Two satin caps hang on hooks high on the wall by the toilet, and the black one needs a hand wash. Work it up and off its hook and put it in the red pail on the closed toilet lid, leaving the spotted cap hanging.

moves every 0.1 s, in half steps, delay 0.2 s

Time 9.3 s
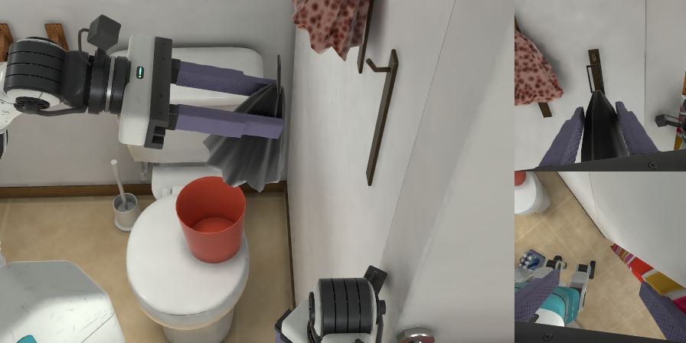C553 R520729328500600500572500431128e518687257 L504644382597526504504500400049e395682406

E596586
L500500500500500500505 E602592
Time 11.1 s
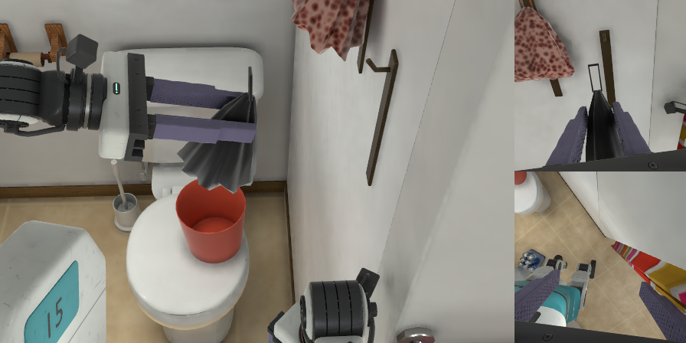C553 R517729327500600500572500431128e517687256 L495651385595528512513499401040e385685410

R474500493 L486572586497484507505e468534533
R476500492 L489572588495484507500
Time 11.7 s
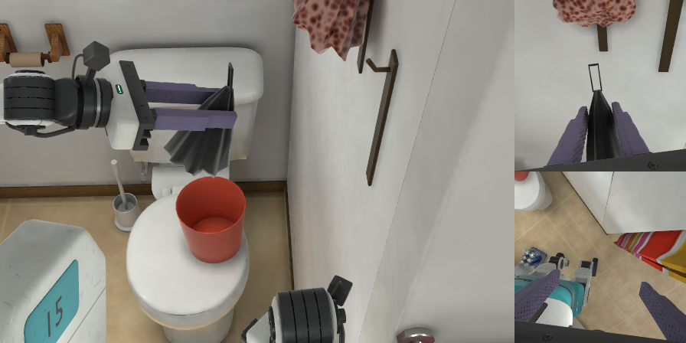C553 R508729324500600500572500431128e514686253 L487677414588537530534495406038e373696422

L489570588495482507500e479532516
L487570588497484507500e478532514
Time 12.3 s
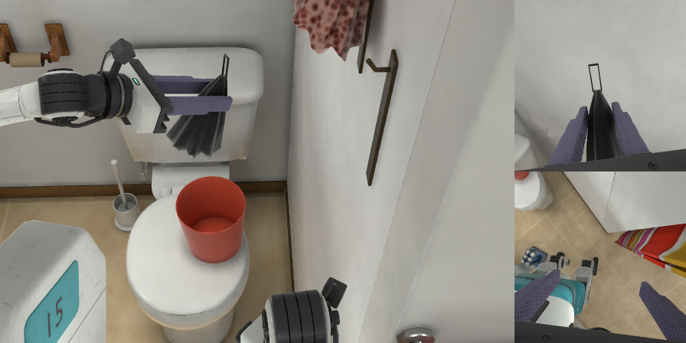C553 R507729324500600500572500431128e514686253 L483700444578544544551494414038e367708428

L487570588497482507500
L487568588497482507500
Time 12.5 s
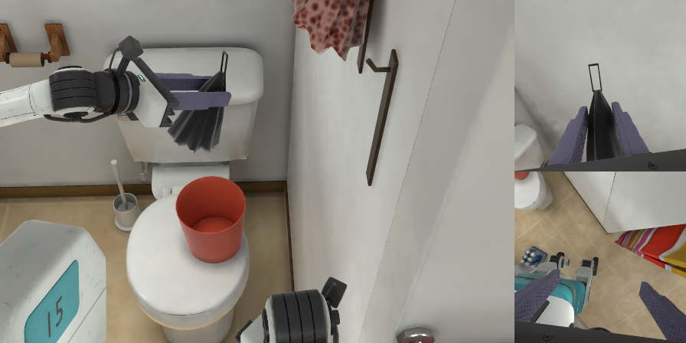C553 R507729324500600500572500431128e514686253 L482708453575547547556494417038e366712430

L486568586497484505500e498520509
L486570586497484505500e500518508
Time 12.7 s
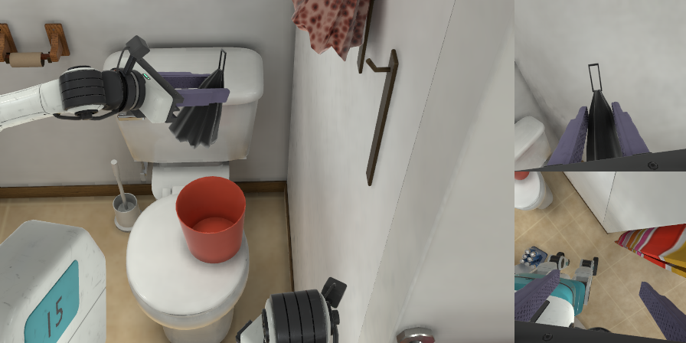C553 R507729324500600500572500431128e514686253 L480716463570549551561494421038e365715432

L486570586497484505500e506518509
L487570588497484507500
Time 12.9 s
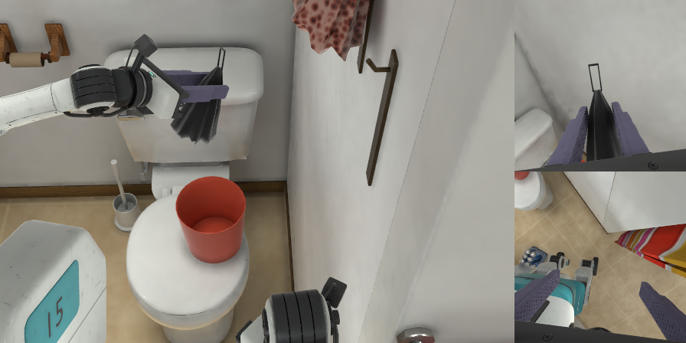C553 R507729324500600500572500431128e514686253 L479723473566551555566495425038e365718433

L487570588497484507500
L486568586497484505500
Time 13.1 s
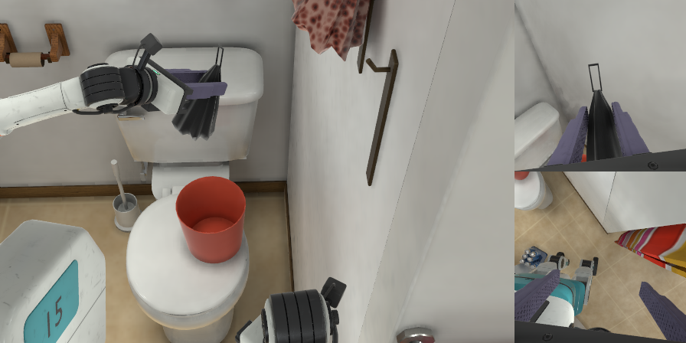C553 R507729324500600500572500431128e514686253 L477731482562553558571495429038e365720434

L486568586497482505500
L486570586497482507500
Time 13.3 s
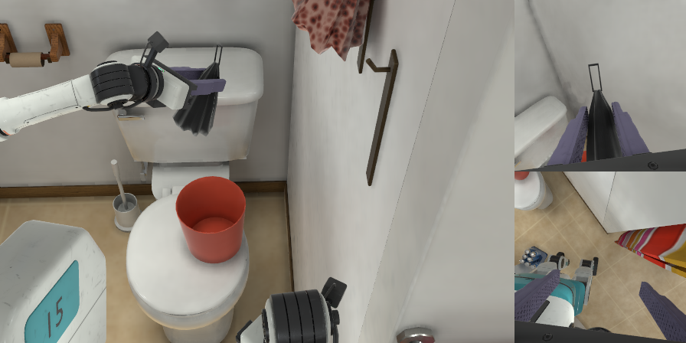C553 R507729324500600500572500431128e514686253 L476739492557556561575496434038e367722435

L486568586497484507500
L486568584497484505500
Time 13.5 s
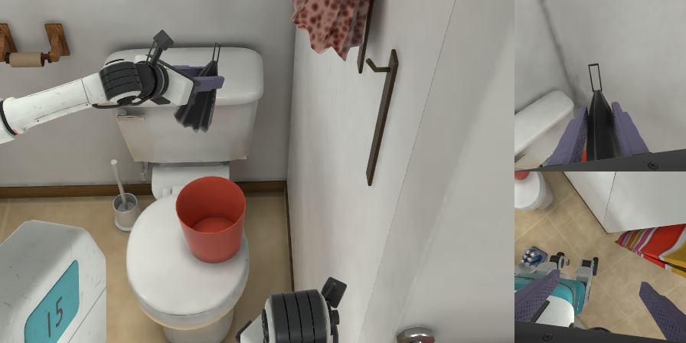C553 R507729324500600500572500431128e514686253 L475745499553557562578496437038e370724436

L486568584497484505500
L487562580497486505500
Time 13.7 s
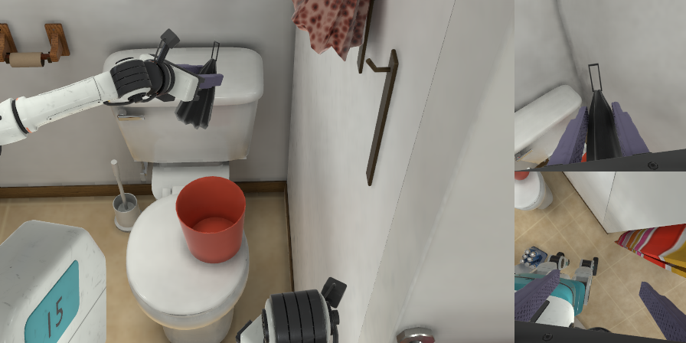C553 R507729324500600500572500431128e514686253 L473754511546560565583498444038e373725438

L489556571499486504500
L492542553499488504500
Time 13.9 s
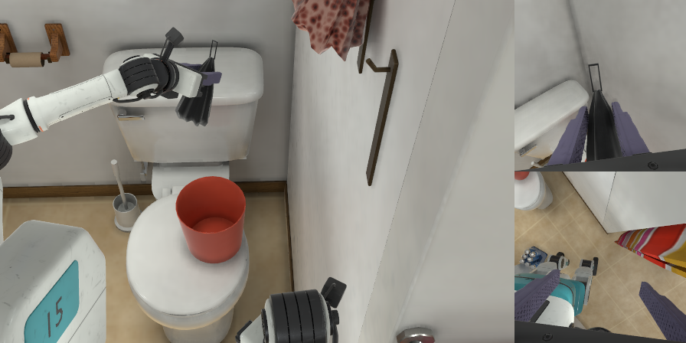C553 R507729324500600500572500431128e514686253 L471762520541562567586498449038e378727439

L495528536
L497514517500496500500
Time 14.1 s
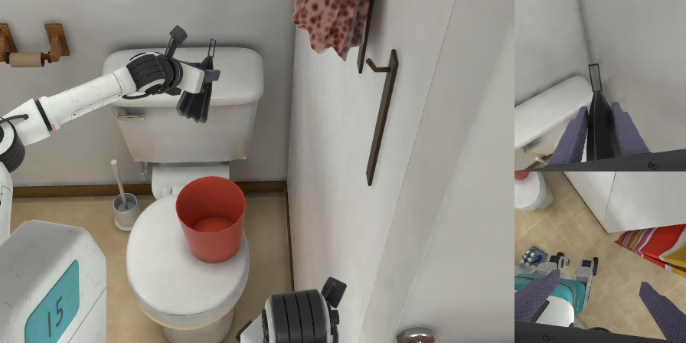C553 R507729324500600500572500431128e514686253 L470768528536563568589499453038e383730440

L499504506500498500505
hold
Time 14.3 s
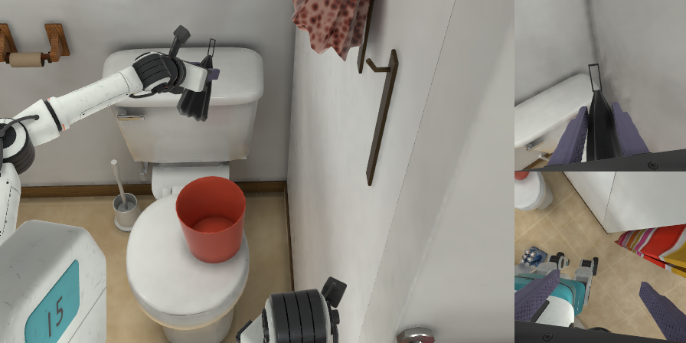C553 R507729324500600500572500431128e514686253 L469772533534564569590500456038e386731441

L502498498
hold
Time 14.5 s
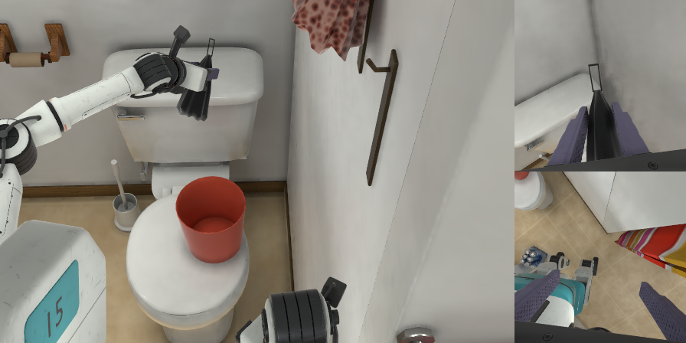C553 R507729324500600500572500431128e514686253 L469773533533564569590500457038e387731441

hold
L500500500
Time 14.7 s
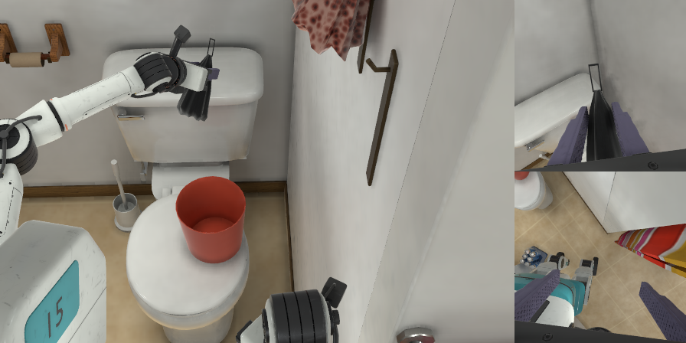C553 R507729324500600500572500431128e514686253 L469772533533564569590500457037e387731441

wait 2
R500502500 L500502500
R500506500e502508500 L500508500e500500498
R500514500e502516500 L500516500e500508498
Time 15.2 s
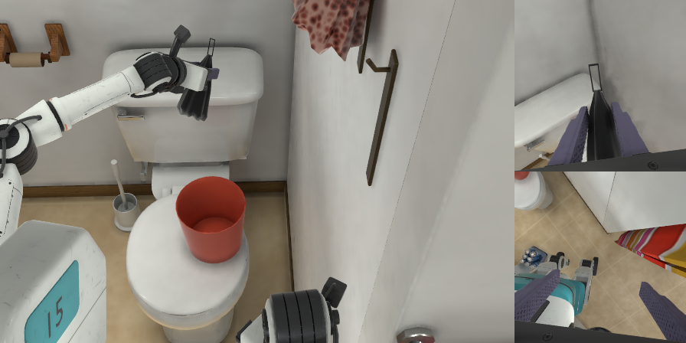C553 R507729324500600500572500431128e514686253 L469772533533564569590500457037e387731441

R500522500e500524500 L502522500e500520500
R500530500e500530500 L500528500e500530500
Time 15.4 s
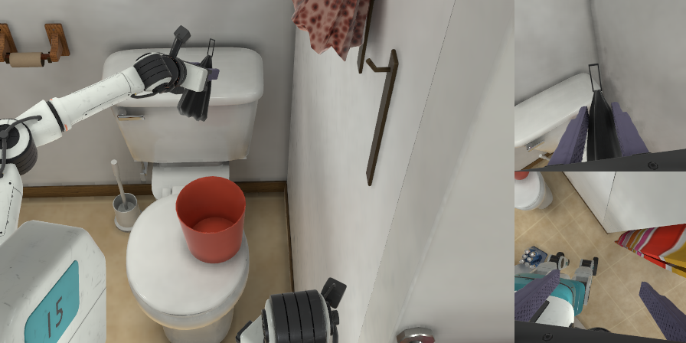C553 R507730324500600500572500431128e514687253 L469773533533564569590500457037e387731441

R500538500e500536500 L500536500e498536500
R500544500e500540498 L500544500e498540500
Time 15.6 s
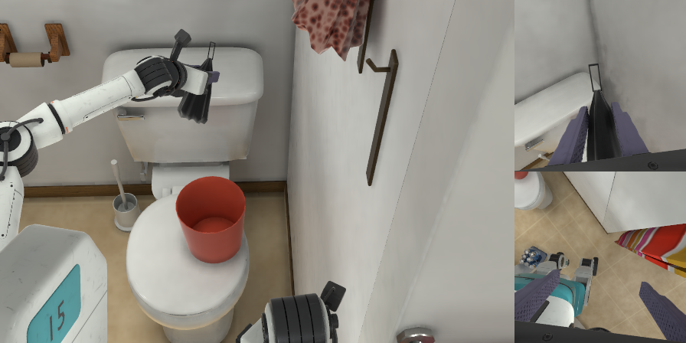C553 R507732324500600500572500431128e514689253 L469776533533564569590500457037e387733441

R500550500e502542498 L500550500e498544500
R500546500e502542498 L500548500e498542500
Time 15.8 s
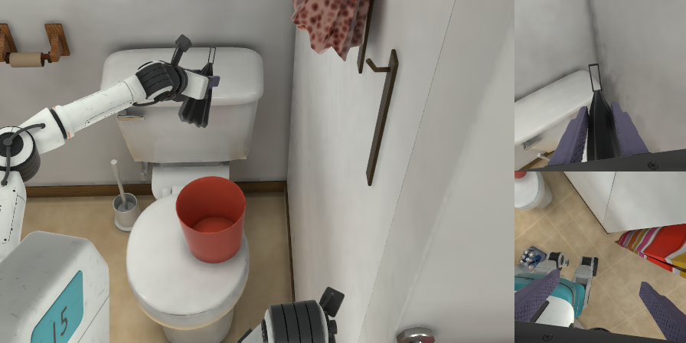C553 R507735324500600500572500431128e514693253 L469778533533564569590500457037e387737441

R500540500e500540500 L500540500e498540500
R500538500e500540500 L500536500e500540500
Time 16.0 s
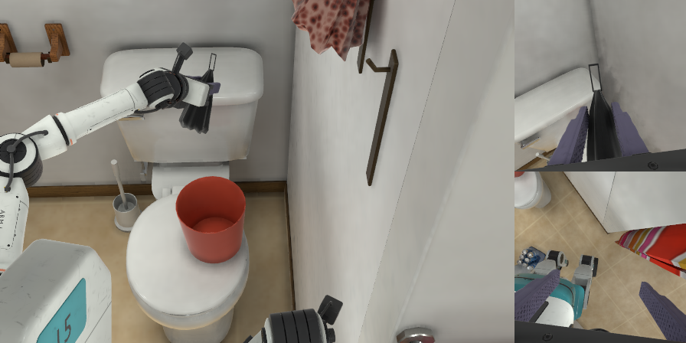C553 R507742324500600500572500431128e514698253 L469785533533564569590500457037e387742441

R500538500e500540500 L500538500e500540500
R500540500e500540500 L500542500e500540500
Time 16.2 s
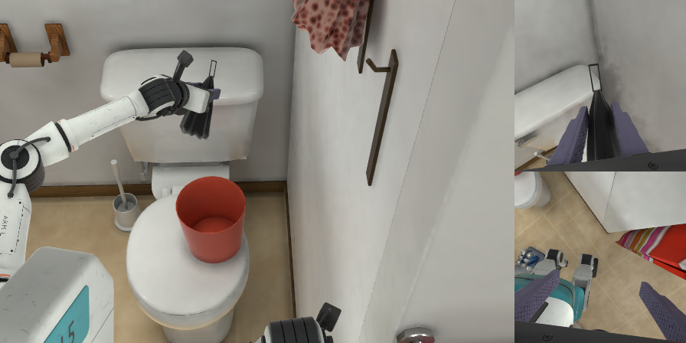C553 R507747324500600500572500431128e514702253 L469790533533564569590500457037e387747441

R500538500e500540500 L500540500e498538500
R500540500e500540500 L500540500e498538500
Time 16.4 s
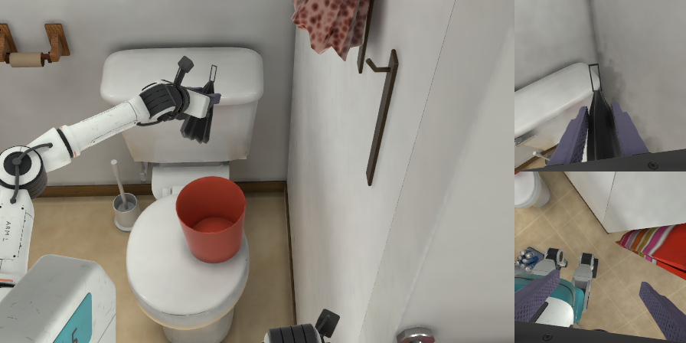C553 R507751324500600500572500431128e514707253 L469794533533564569590500457037e387751441

R500540500e500540500 L500538500e498538500
R500538500e500540500 L500538500e500540500
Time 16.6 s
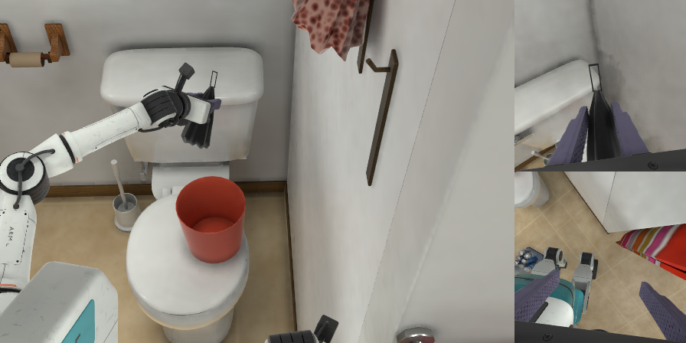C553 R507754324500600500572500431128e514711253 L469798533533564569590500457037e387755441

R500540500e500540500 L500540500e498540500
R500540500e500540500 L500540500e498540500
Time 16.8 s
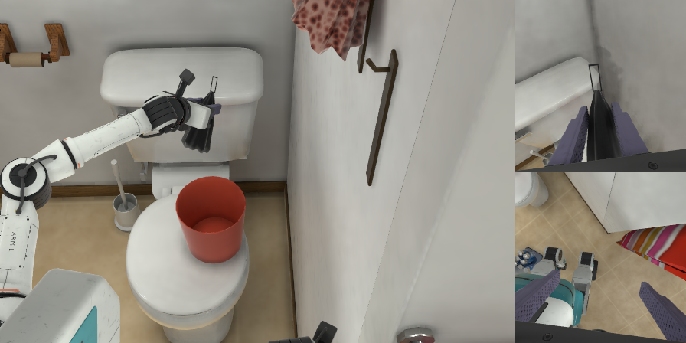C553 R507760324500600500572500431128e515715253 L469803533533564569590500457037e387760441

R500540500e500540500 L500540500e500540500
R500538500e500540500 L500538500e500540500
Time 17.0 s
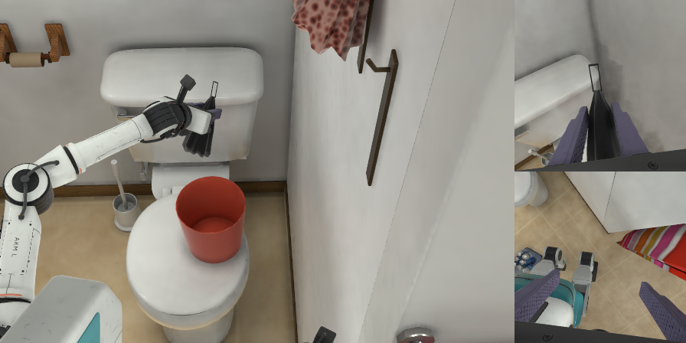C553 R507764324500600500572500431128e515720253 L469807533533564569590500457037e387764441

R500538500e500540500 L500538500e500538500
R500538500e498540500 L500538500e500538500
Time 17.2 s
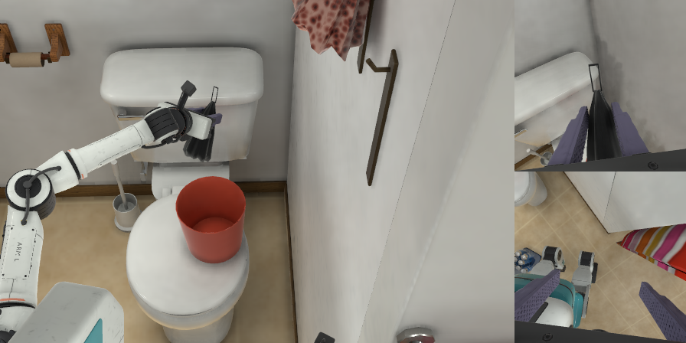C553 R507769324500600500572500431128e515724253 L469812533533564569590500457037e387768441

R500540500e500540500 L500540500e498540500
R500540500e500540500 L500540500e498540500
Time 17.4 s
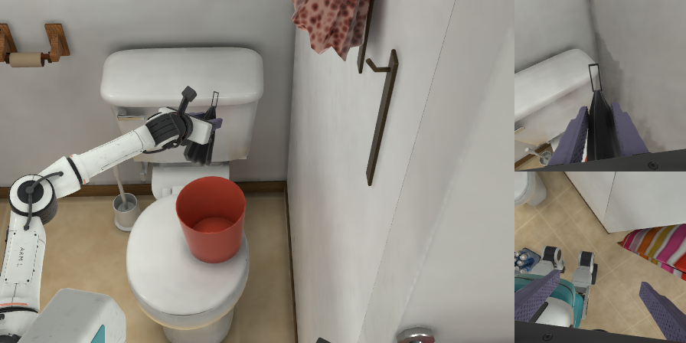C553 R507773324500600500572500431128e515728253 L469816533533564569590500457037e387773441

R500538500e500540500 L500538500e498540500
R500540500e500540500 L500540500e500540500
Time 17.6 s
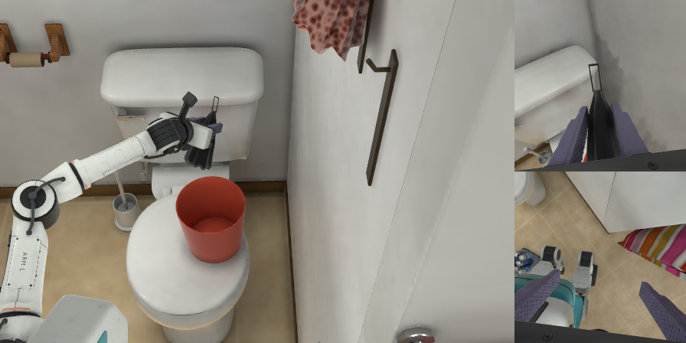C553 R507777324500600500572500431128e514733253 L469820533533564569590500457037e387777441

R500542500e500540500 L500542500e500540500
R500540500e500540500 L500538500e500538500
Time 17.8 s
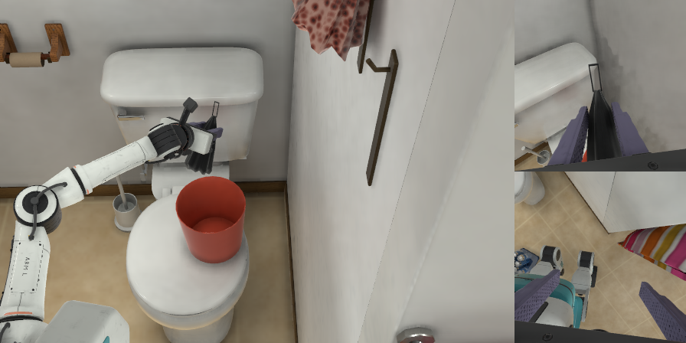C553 R507781324500600500572500431128e515737253 L469825533533564569590500457037e387782441

R500538500e500540500 L500538500e500538500
R500540500e500540500 L500540500e498540500
